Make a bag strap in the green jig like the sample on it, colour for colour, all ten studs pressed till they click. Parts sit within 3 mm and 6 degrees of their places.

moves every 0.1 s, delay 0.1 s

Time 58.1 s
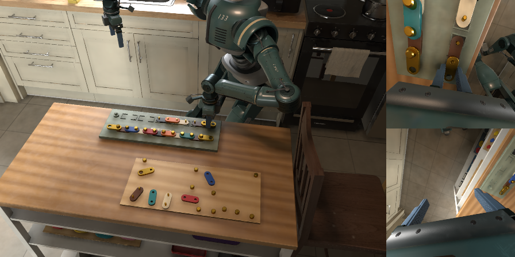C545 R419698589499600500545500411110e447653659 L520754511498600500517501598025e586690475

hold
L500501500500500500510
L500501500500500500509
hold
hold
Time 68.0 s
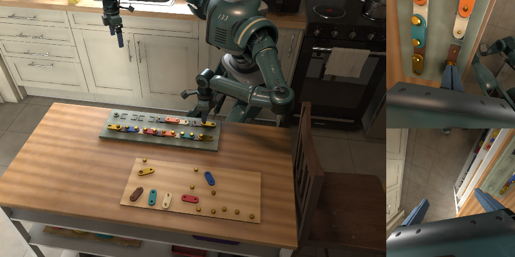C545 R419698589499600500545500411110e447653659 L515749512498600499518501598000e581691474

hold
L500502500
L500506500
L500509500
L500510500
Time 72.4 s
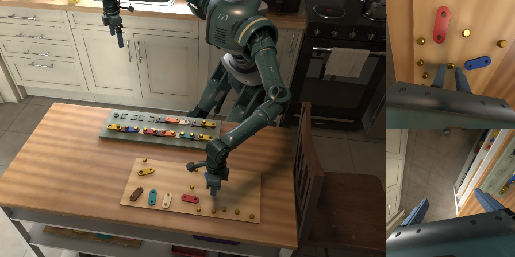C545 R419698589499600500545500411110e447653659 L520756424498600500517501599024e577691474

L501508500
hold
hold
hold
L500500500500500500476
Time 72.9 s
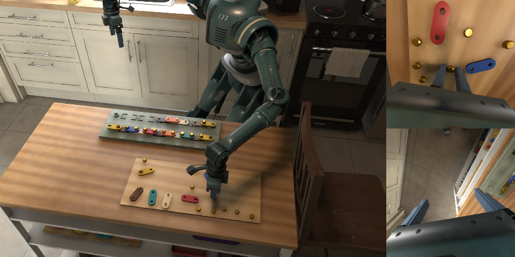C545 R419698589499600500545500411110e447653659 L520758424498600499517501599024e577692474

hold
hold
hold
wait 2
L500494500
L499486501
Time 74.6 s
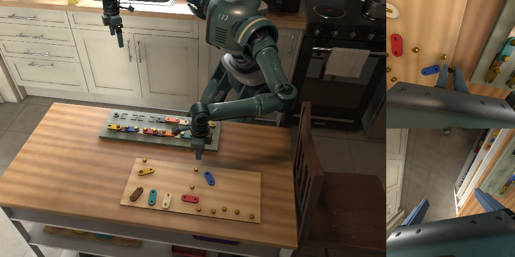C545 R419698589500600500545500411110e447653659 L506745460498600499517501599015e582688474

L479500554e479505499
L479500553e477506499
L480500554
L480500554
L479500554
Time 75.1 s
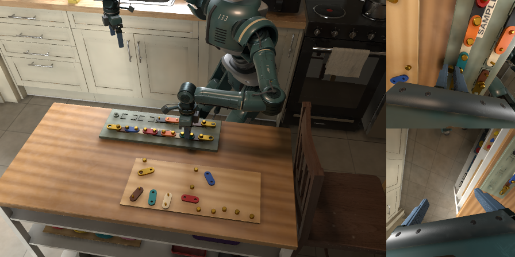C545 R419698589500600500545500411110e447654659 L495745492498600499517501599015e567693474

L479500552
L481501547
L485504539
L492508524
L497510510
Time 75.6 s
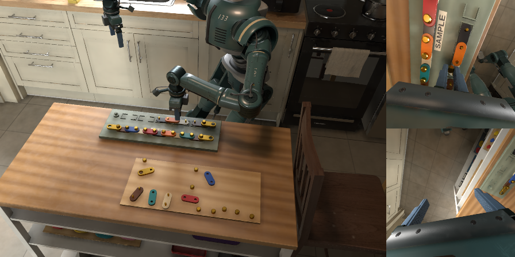C545 R419698589499600500545500411110e447654659 L486746516498600499517501599015e551699478

L500508501
hold
hold
hold
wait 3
L499503500
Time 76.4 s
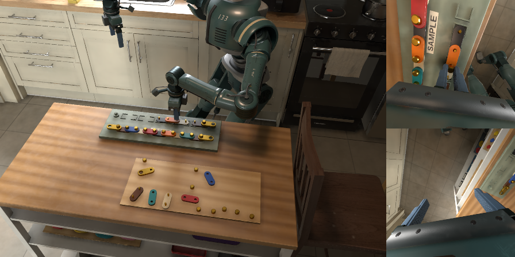C545 R419698589499600500545500411110e447654659 L486748517498600500517501599015e551700478

L499505501500500499500
L500506501
L500505500
L500505500
L500503500
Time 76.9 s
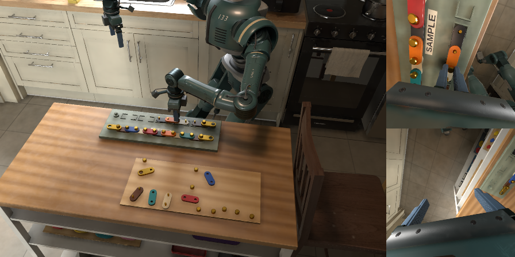C545 R419698589499600500545500411110e447654659 L485751517499600500517500599015e551701479

hold
L500500500
hold
hold
L500500500500500500510
L500500500500500500508
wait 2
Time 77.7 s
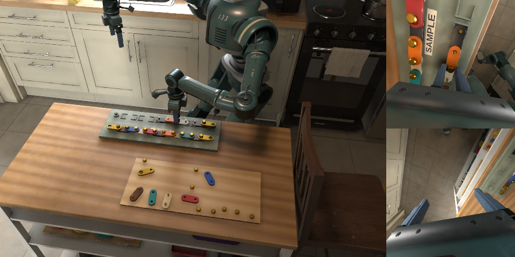C545 R419698589499600500545500411110e447654659 L485752517499600500517500599023e551701479

L500497500
L500491500
L500489499500500501477
L500493500
L500498500500500500500
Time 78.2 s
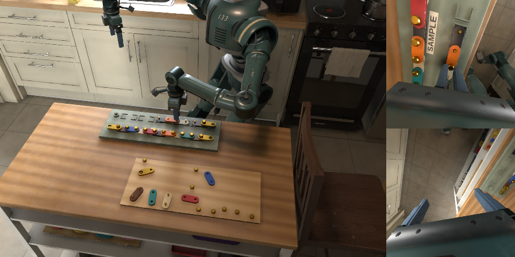C545 R419698589499600500545500411110e447654659 L486748517498600500517501599005e551700478

hold
hold
hold
L500503500
L500506500
L500509500
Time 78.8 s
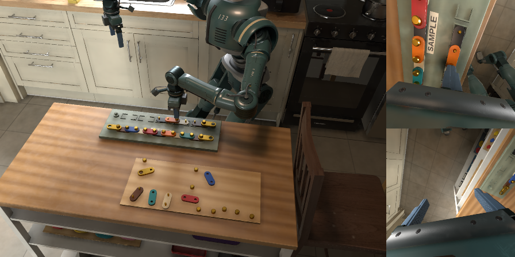C545 R419698589499600500545500411110e447654659 L485749517498600500517501599000e551700479

L500510500
L500514500
L500517500
L501518501500500499500
hold
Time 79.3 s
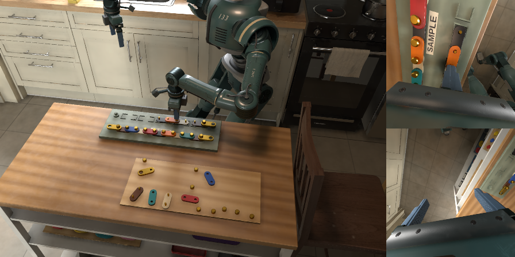C545 R419698590499600500545500411110e447654659 L485750517497600499517501599000e551700479

hold
L501510500
L500501500501500499524
L500495500
L501489497
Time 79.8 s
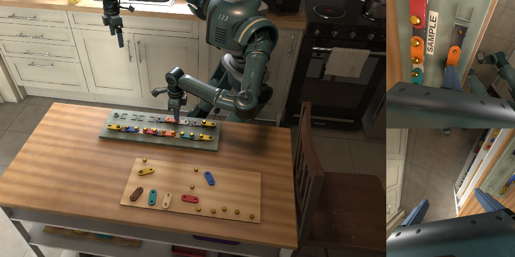C545 R419699589500600500545500411110e447654659 L485749517499600499517501599006e551700479

L506486483
L510489467
L513495457
L514499455
L514500455
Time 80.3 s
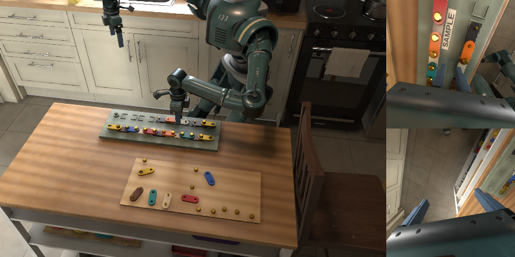C545 R419698589499600500545500411110e447654659 L490745503498600500517501599024e562695475

L514500455
L514500455
L514500455
L514500455
L514501455
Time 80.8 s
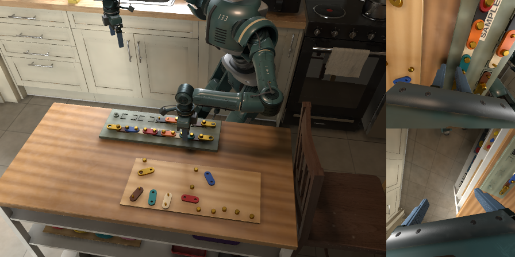C545 R419698589499600500545500411110e447654659 L496745481498600500517501599024e572692474

L513501456
L513502456
L513507459
L512512465
L508514477
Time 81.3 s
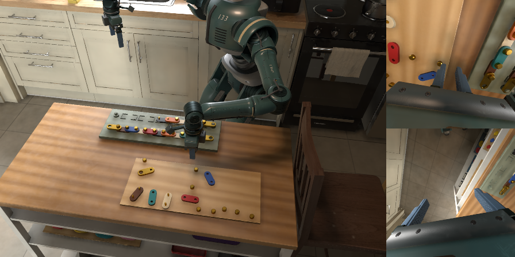C545 R419698589499600500545500411110e447654659 L503747456498600500517500599024e578690474

L503512490
L500507497
L500503500
hold
hold
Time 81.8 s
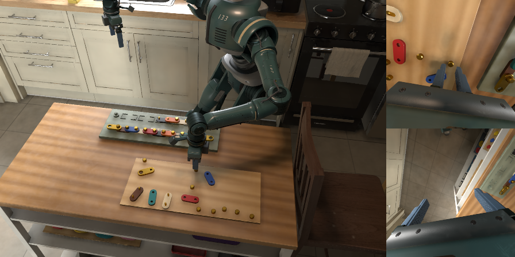C545 R419698589499600500545500411110e447654659 L505751452498600500517501599024e577691474

hold
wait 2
L500506500
L500512499e499499500
L500515500
L500513500500500501500
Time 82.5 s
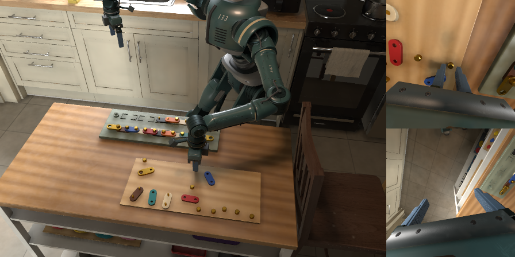C545 R419698589499600500545500411110e447653659 L505755451498600499517501599024e577691474

L500512501
L500508500
hold
L500501500
L500500500500500500476
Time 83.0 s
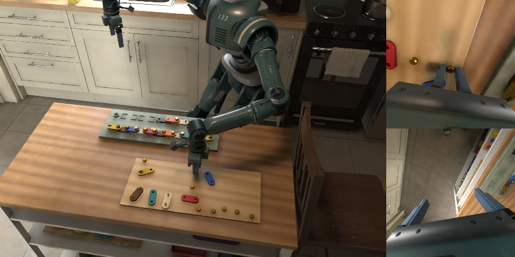C545 R419698589499600500545500411110e447654659 L505758452498600500517501599024e577692474

hold
hold
hold
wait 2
L500494500
L499486501
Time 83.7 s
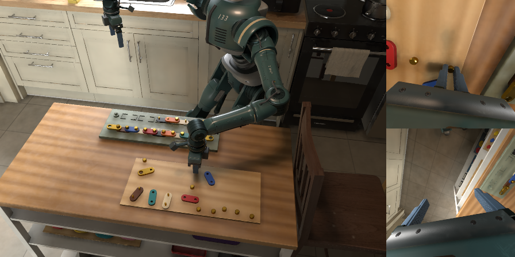C545 R419698589499600500545500411110e447654659 L505758452498600500517501599015e577692474

L496475508
L491469518
L485474532
L480484544
L477493550
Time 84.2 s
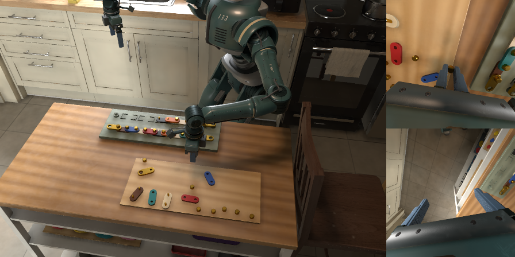C545 R419698589499600500545500411110e447653659 L501747459497600499517501599015e577690474

L477497551
L477500551
L477501552
L477500552500500499500
L477500551
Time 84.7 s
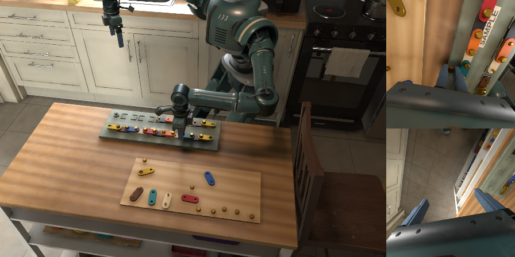C545 R419698589499600500545500411110e447653659 L488745489498600499517501599015e561695475

L477500551
L478501550
L480502546e465505512
L483504537
L489507523
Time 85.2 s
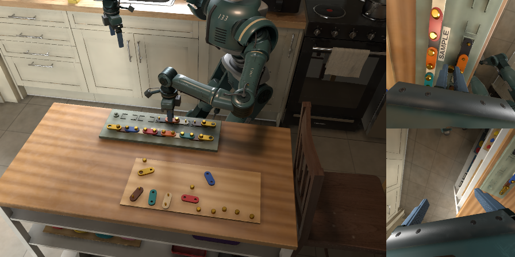C545 R419698589499600500545500411110e447653659 L478745512499600499517501599015e546698480

L496510509
L500508502
hold
hold
hold
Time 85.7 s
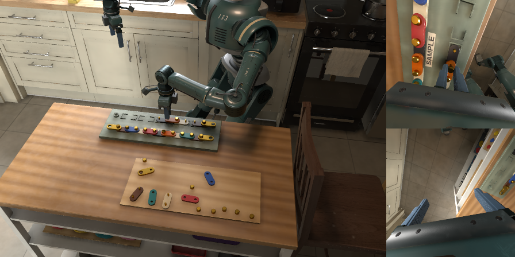C545 R419698589499600500545500411110e447653659 L476748519499600499517501599015e542700482

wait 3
L500503500
L500505500
L500506500
L500506500
L500505500
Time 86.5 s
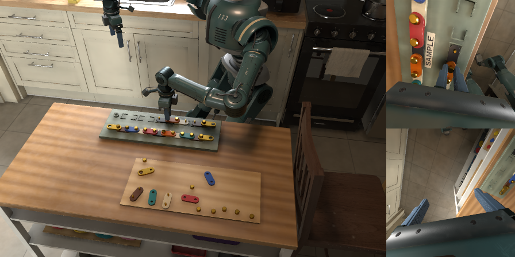C545 R419698589499600500545500411110e447653659 L476750519499600499517501599015e542701482

L500503500
hold
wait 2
L500500500500501500510
L500500500500501500508
L500500500500500500500
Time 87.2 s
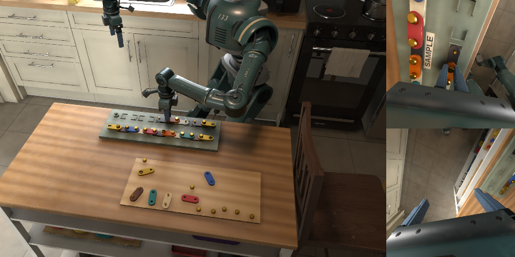C545 R419698589499600500545500411110e447653659 L476751519499600499518501598023e542701482

hold
L499497500
L499491500
L499489500500500500477
L500493500
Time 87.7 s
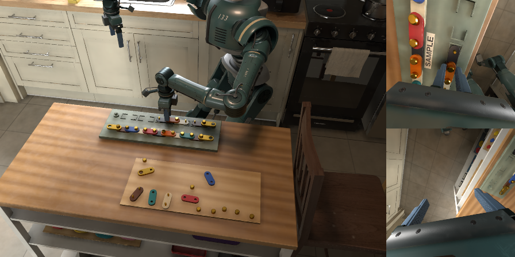C545 R419698589499600500545500411110e447653659 L475749519499600499517501598019e542700482

hold
hold
hold
hold
L500503500
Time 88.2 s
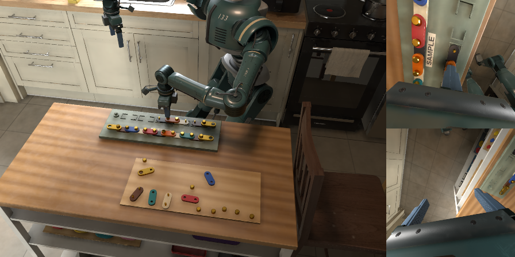C545 R419698589499600500545500411110e447653659 L475748519499600499517501598000e542700482

L500506500
L500509500
L500510500
L500514500
L501517500
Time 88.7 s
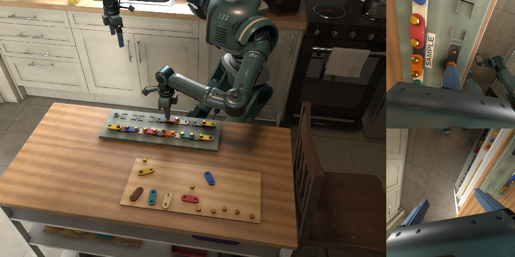C545 R419698590499600500545500411110e447653659 L475749519498600499517501598000e542701482

L501518500
hold
hold
L501509500
L501501500
L500495500
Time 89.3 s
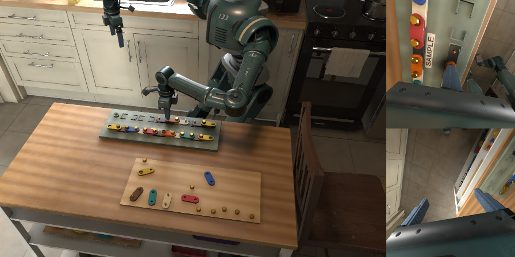C545 R419699590500600500545500411110e447654660 L475750519499600499517501598000e542701482

L500487500
L500473500
L500466500
L499471499
L499482500
